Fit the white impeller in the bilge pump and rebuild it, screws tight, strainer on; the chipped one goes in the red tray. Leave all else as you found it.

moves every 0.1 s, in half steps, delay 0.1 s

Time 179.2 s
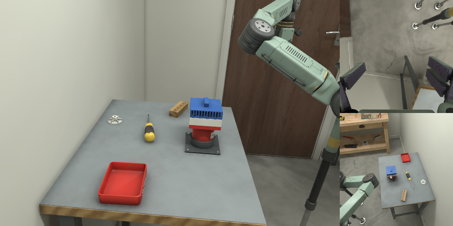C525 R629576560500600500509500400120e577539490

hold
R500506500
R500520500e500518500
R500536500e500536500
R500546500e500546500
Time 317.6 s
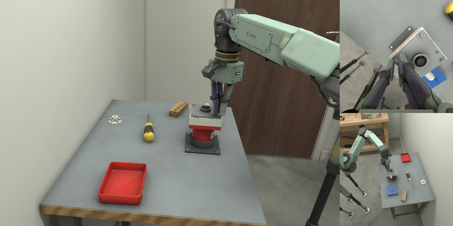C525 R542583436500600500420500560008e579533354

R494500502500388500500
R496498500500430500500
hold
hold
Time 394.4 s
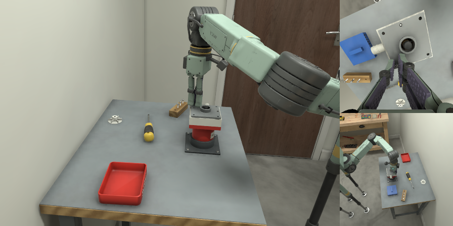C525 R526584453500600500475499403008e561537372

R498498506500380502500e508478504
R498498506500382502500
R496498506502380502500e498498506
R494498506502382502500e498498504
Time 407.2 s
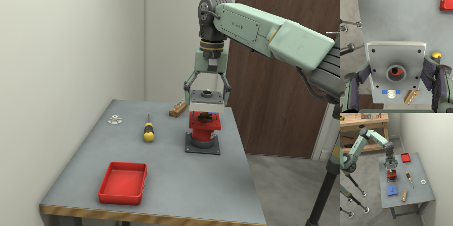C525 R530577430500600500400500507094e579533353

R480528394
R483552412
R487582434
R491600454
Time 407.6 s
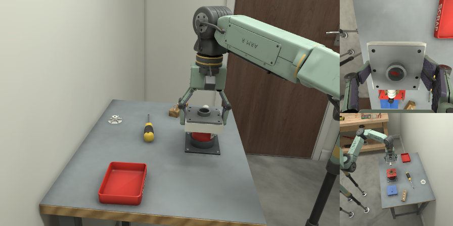C525 R526585409500600500400500507094e588542344

R493606462e514562472
R496598470
R498584482
R500564492
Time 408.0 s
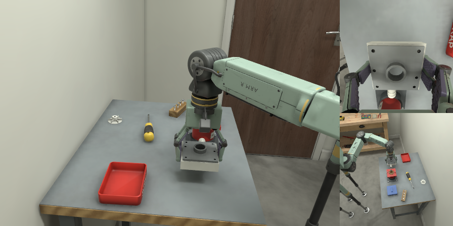C525 R525607402500600500400500507094e590553339

R500546496
R500526500
hold
hold
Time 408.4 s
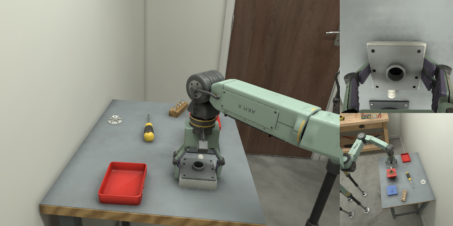C525 R525615401500600500400500507095e590556339

hold
R500502500500500500516
hold
hold
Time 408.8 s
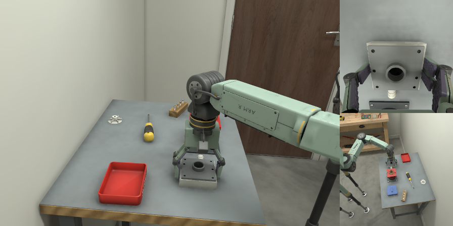C525 R525616401500600500400500507098e590556339

hold
hold
hold
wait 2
R500482500
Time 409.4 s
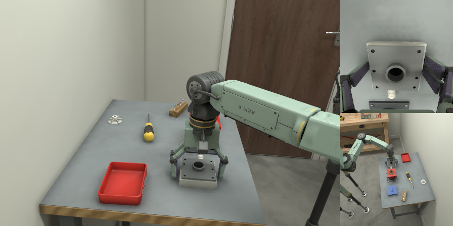C525 R525616401500600500400500507111e590556339

R500462500
R500444500
R500434502500500500460
R502424510502504500460
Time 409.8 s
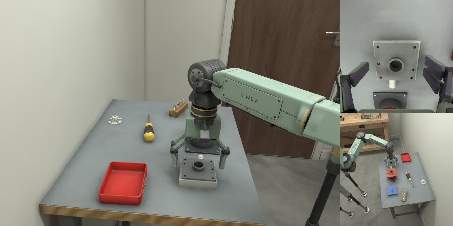C525 R525607401500600500400500507111e590553339

R504414522500506500460
R505406538500510500460e480458524
R509408550500514498460
R513422570500516498460
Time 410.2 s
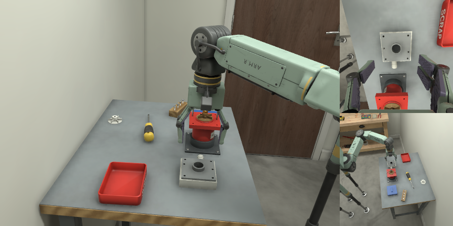C525 R526585409500600500401500515082e587542344

R517442586500516500460
R520466600500516500460
R520486602500516500461
R519496598500514500500e447488551
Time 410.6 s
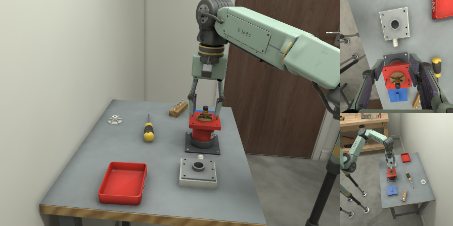C525 R530577429500600500403500526046e578534354

R515500586500512500500
R511500564502508500500
R507500540502506500500
R504500518
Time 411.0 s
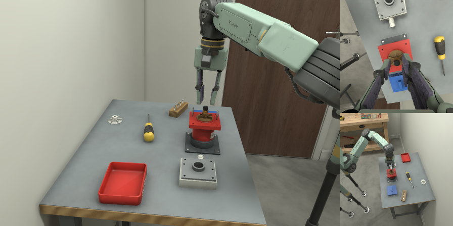C525 R533577443500600500406500533025e570532362

R502500506
hold
hold
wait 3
R500520502
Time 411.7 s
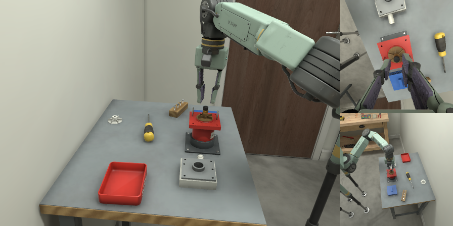C525 R533577444500600500406500533025e570532363

R498538502
R498544502500500498500
R500538500
R502522500
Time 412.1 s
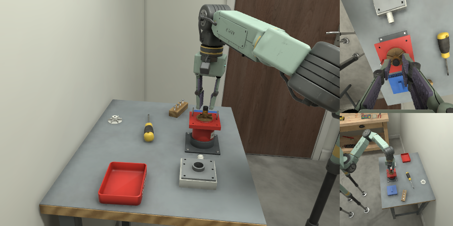C525 R533583444500600500406500533025e569534362

hold
hold
R500500500500500500475
hold
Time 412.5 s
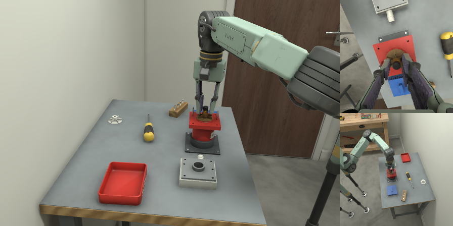C525 R533586444501600500406501533025e569536362

hold
hold
hold
hold
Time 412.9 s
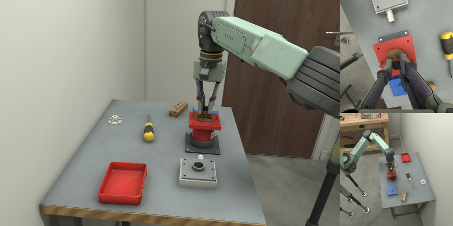C525 R533586444501600500406501533014e569536362

hold
hold
hold
hold
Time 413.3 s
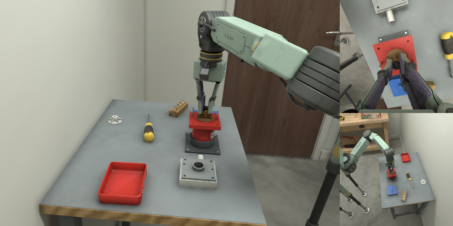C525 R533586444501600500406501533013e569536362

R498494500
R498488500
R500482500
R500484500
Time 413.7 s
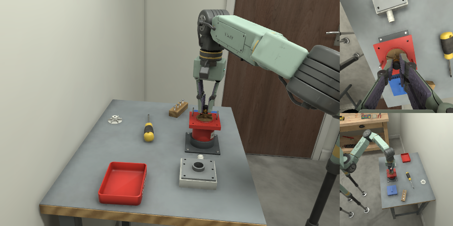C525 R533584444501600500406501533013e569535362

R500486500
R500486500
R500486500
R500486500
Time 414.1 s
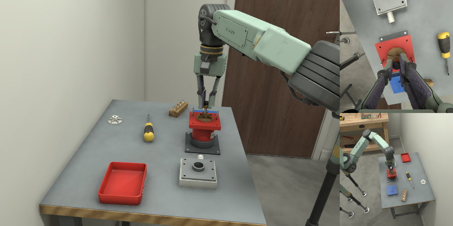C525 R533581444501600500406501533013e569534362

R500478500
R500474500
R500482500
hold
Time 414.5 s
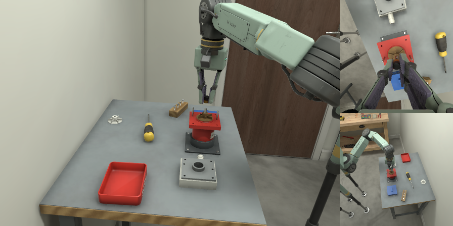C525 R533577444501600500406501533013e570532363

hold
R500500500
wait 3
R484500492
R464502481e494514498
R442506469e492520496
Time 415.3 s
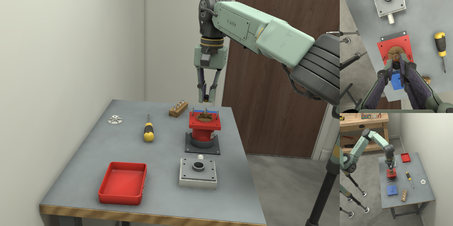C525 R532576443501600500406500533013e570531363

R427508461500500502500e490520500
R417518457
R413532455
R421558459
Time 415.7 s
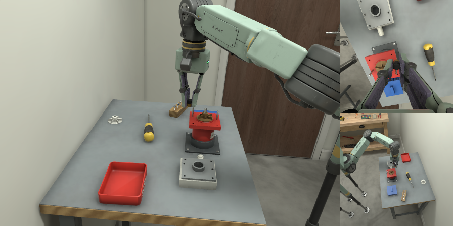C525 R517578436501600500406500533013e568536363

R435578465
R446590473
R456590477
R470582484
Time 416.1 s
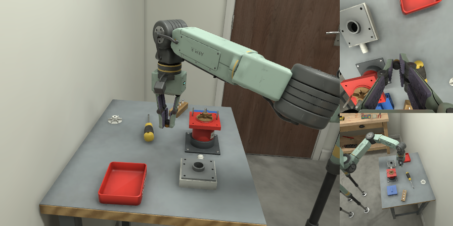C525 R502596427501600500406501533013e563547363

R484566492
R494554498
R500542500
R500534500
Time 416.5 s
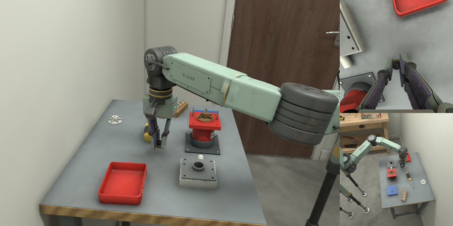C525 R498609426500600500406500533013e562552362

R500528500
R500518500
hold
hold
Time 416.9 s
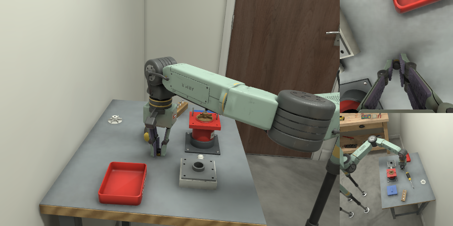C525 R498614426500600500406500533013e562554362

R500500500500500500512
hold
hold
hold
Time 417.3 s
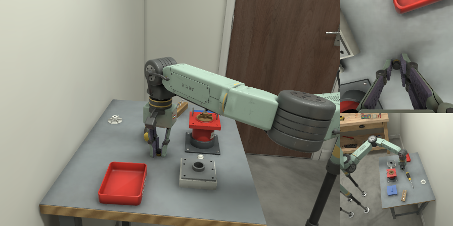C525 R498614426500600500406500533021e562554362

hold
hold
R500482500e500498500
R502460500
R504438502
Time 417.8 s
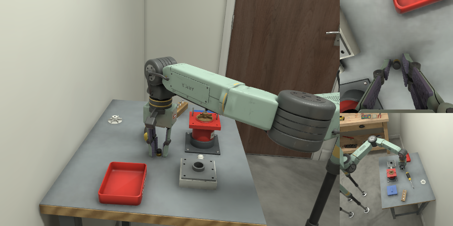C525 R498613426500600500406500533025e562554362

R508424504
R520412512
R536406519
R550402525
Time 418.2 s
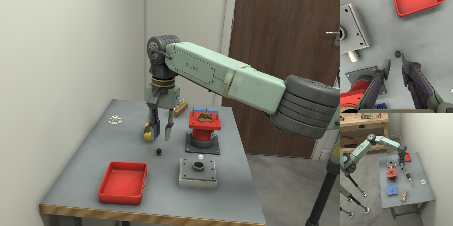C525 R501598427500600500406500533026e564546363

R560410531
R573438539e514466502
R587464547e514476498
R595484551e512480498
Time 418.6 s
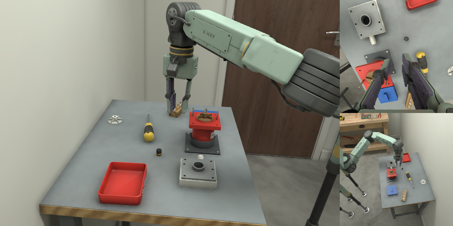C525 R513579434499600500406499533026e567536363

R593498549e508484500
R565524535e502500498
R536548519e496516496
R512552508
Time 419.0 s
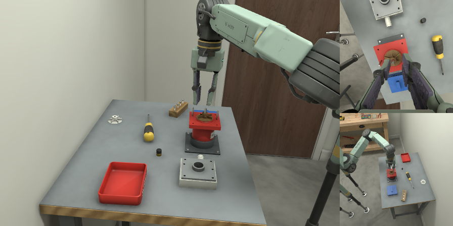C525 R531579443499600500406499533025e569533363

R504540502
R502522500
hold
hold
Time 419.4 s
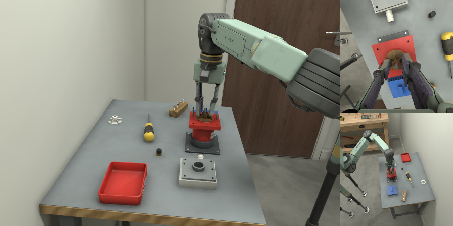C525 R533588444500600500406500533025e569537361

R498500500500502500475
hold
hold
hold
